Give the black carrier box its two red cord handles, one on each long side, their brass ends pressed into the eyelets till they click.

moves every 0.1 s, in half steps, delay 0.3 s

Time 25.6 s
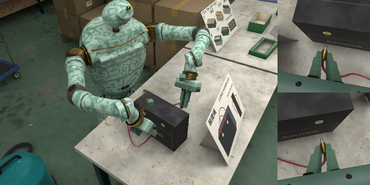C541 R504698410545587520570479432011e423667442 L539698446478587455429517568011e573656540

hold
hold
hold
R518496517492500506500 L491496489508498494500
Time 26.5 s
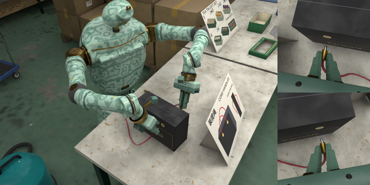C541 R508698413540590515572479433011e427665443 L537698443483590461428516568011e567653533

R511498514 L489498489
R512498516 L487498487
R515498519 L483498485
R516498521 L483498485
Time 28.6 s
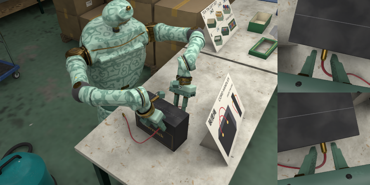C541 R512698417539591514572480433032e429665443 L534698439485591462428517568032e564652529

R423470512499478506500 L487482568504532499500
R406486532499466508500 L464502581507552499500
R395500551497454510500e415502488 L447520592507568499500
R396510568497448512500 L439530598509574498500
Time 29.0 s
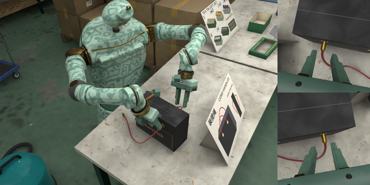C541 R501691416536592516577481440032e421661442 L535693449481592465437516576032e569649536

R403514578497444512500 L438532599510576500500
R415516589497442512500 L439532598510576500500
R424520597495440514500 L439532598510576500500
R434524602494438515500 L440532599513576500500
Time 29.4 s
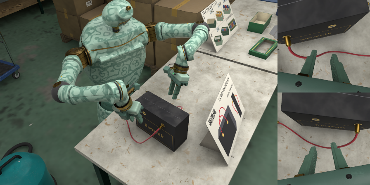C541 R480693429522595523595485472032e402661441 L523698469468593483483512598032e574651542

R443530603493440513500 L442534598513576500500
R464544601493444511500 L442534598510576500500
R485560595495452509500 L445534596510576500500
R506574576496462508500 L452542585510566500500
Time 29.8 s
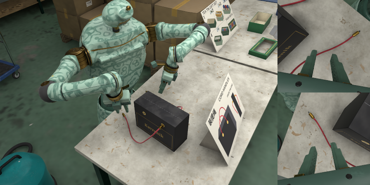C541 R467697447505597524599493510032e393660442 L512704487466594505531506595032e574653542

R516580556496474505500 L460550569507550499500
R513570530498486501500 L473550544504530502500
R506552511e509538498 L484542522
R503528500 L495526509
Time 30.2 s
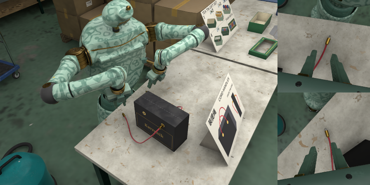C541 R465710465492598519591500541032e399666440 L502712506474593526573501569032e571655537

R500510500
R498500501500500500500
hold
hold
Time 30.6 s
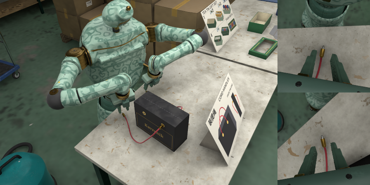C541 R466720467491598518590500545032e400671440 L499720510476592530579501562032e571659536

hold
R500500500
L499500498
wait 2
R501498502
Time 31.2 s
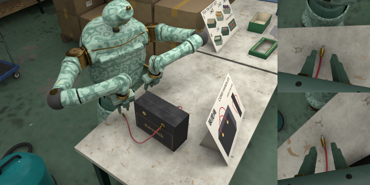C541 R466720467491598519589500545032e400671440 L499720510476592530578501562032e571659536

hold
R498510501 L498508501499500498500
R496528501 L497524502500500497500
R494540502 L494534502
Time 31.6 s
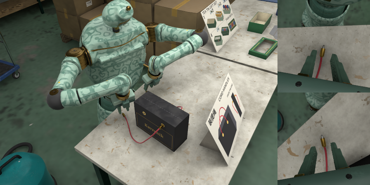C541 R466720467491598519589500545032e401671440 L499720510476592530578501562032e571659535

R497540502 L496538501499500498500
R498534501 L498532501
R498526501 L500526503
R500516500 L500516503
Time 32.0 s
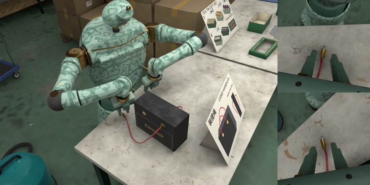C541 R465727467491598519590500545032e400675440 L498725510477593530578499562032e570663534

L500506500
R500510500501500502468 L500504500500500500468
hold
hold
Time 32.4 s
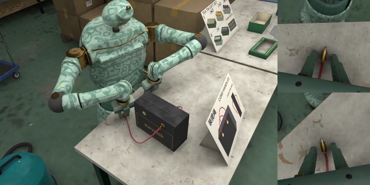C541 R465730467491598518590500545032e400676440 L498730511478593529578500562032e570664534

R498510501500500500500
hold
R498506501 L500500500
R498492501 L499486498
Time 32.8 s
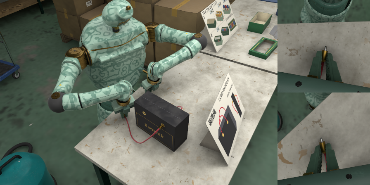C541 R466730467491598519589500545011e400676440 L498730511478593529578499562011e570664534

R497468500500502500500 L500462497500498500500
R483446491504514495500 L507446489498486501500
R458438475508534491500 L516444475500464503500
R440442458513550487500 L522452457498446504500e520484535
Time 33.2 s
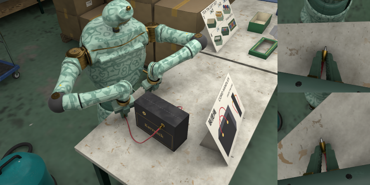C541 R466729467491598519590500545011e400674440 L499728510477593529578500562011e570663534

R432450449515560483500 L528462448498438504500
R449454444514564482500 L531466445496434505500
R483456435514564482500 L531468445496434505500
R525460428511558481500 L535470445496434505500
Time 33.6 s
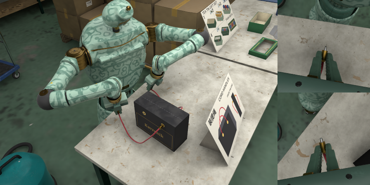C541 R456716461505597526598491518011e378672445 L502717503468593520557502582011e574659541

R564466425507552482500 L536470442496432505500
R588468427502546483500 L534468443496432505500
R598468427501544484500 L535468445496434505500
R597470432501542484500 L537468443496432505500
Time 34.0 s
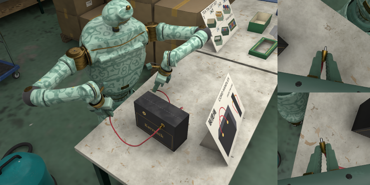C541 R456708446530592526593478472011e372673448 L509710491460592500510504599011e578660547

R591472442501538484500 L538468445496432505500
R576478464499530488500 L534468446495436504500
R558488496497518492500 L528470448495442504500
R537494512 L514478453497456502500
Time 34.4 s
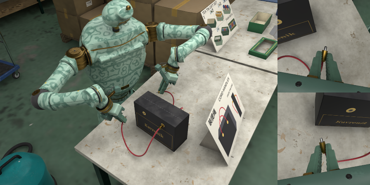C541 R475701431546587516577470443011e385674443 L517704478462590479461505592011e579659550

R516498511 L495488461498476501500
L486496473498490501500
L489498489
hold
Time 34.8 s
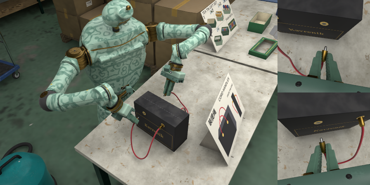C541 R486699429551585510568466435011e391674442 L522699467471589464430506571011e577657546

R501498502500500500500
hold
hold
hold
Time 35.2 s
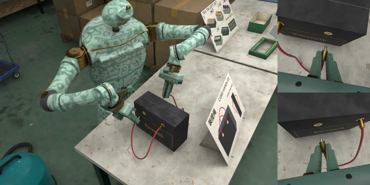C541 R486699429551585510569466436011e391674442 L520698465471588463428506569011e576657545

hold
hold
hold
hold
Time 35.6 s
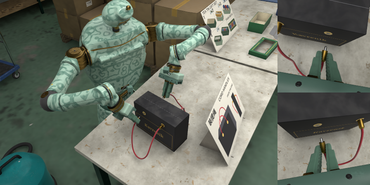C541 R486699429551585510569466436011e391674442 L520698465471588463428506569011e576657545

hold
hold
hold
hold
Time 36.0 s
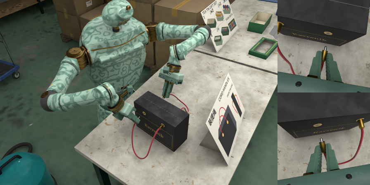C541 R486699429551585510569466436011e391674442 L520698465471588463428506569011e576657545

hold
hold
hold
hold
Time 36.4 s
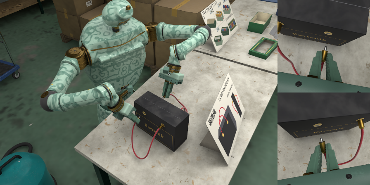C541 R486699429551585510569466436011e391674442 L520698465471588463428506569011e576657545

hold
R503496508492504506500
R507494515484508515500 L499498498502500499500e495490494
R509492518479510519500 L489496489507498492500e479474473
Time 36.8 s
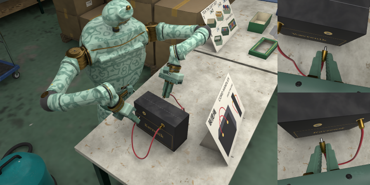C541 R486699429551585510569466436011e391674442 L520698465471588463428506569011e576657545

R511492517481510518500 L478496479512498486500
R509494515489506511500 L477496480510498487500
R509498515494502505500 L483498485505500494500
R512498516 L489498489502500499500
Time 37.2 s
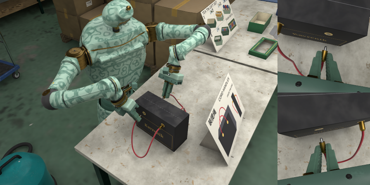C541 R488698432541591495568466436011e396669441 L518698462476591467428506569011e572652540

R511498514 L489498489
R511498514 L487498487
R513498517 L486496485
R515498519 L485496484
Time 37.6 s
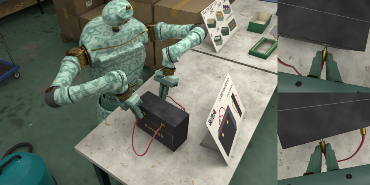C541 R490698435538592492569466436011e399667440 L515698459479593470428506569011e568651535

R518498519 L483498485
L487498490
hold
hold
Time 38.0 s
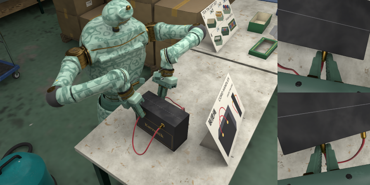C541 R492698436538592491568466435011e401667440 L514698458480594471428506569011e566650533

hold
R505498506503498498500 L495498496497502502500
R501498502 L498498501
R500498500 L500498503
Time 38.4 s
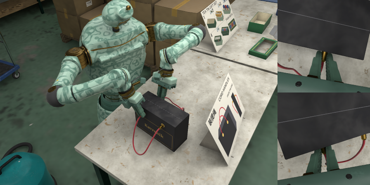C541 R492698436537592491568466435011e401667440 L514698458480594471427506569011e566650533

L500498503498500501500
hold
hold
R500498500500500500521 L500498503500500500521
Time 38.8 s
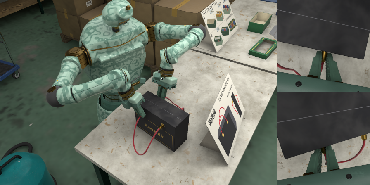C541 R492698436538592492569466435011e401667440 L514698458479593470428506569011e567650533

hold
R498498501
hold
R492490499 L506490508
R479474493 L515474519
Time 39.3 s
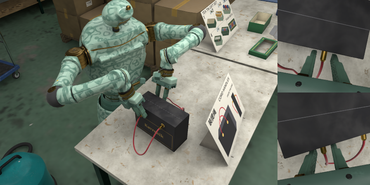C541 R492698436538592492569466435032e401667440 L514698458479593470428506569032e567650533

R464456490502500496500 L520458535497500502500
R449446489507500492500 L519446551492500506500
R437444491513500487500 L515442562487500513500
R434448493519500482500 L509446567482500516500
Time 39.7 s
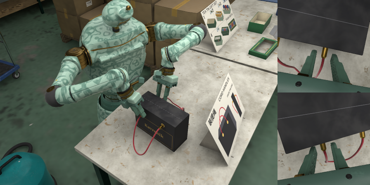C541 R488693434539592493568466435032e397665441 L516693462478593469428506569032e570648538

R441456495519500482500 L502454562481502518500
R452466497517500487500 L500464548485502517500
R469478499511500491500 L500478533491500512500
L501490514496500505500
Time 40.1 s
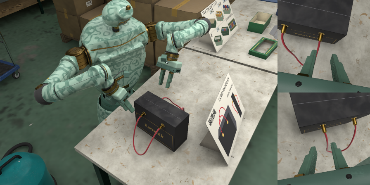C541 R476683433548588502564466432032e383665444 L519683473471587459427507568032e579650554

R497498500502500499500
hold
hold
L498498501
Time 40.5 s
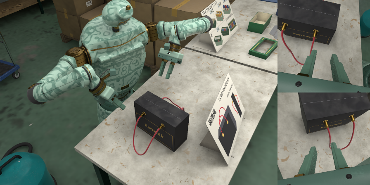C541 R471679432553584507563467429032e379666445 L519679479465582455427506568032e581651559

hold
hold
hold
hold
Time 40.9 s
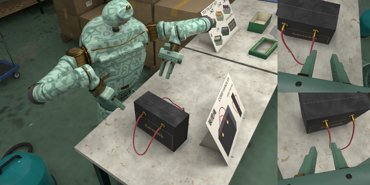C541 R471679432553584508562467429032e379666445 L519679479464582455427506568032e581651559

hold
hold
hold
hold
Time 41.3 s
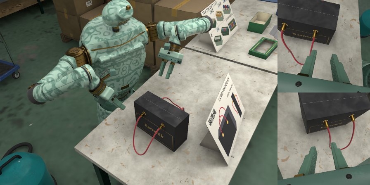C541 R471679432553584508562467429032e379666445 L519679479464582455427506568032e581651559

hold
hold
hold
hold
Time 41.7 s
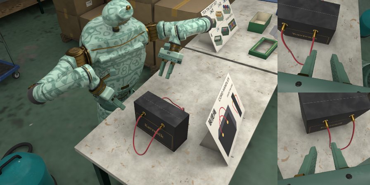C541 R471679432553584508562467429032e379666445 L519679479464582455427506568032e581651559

done
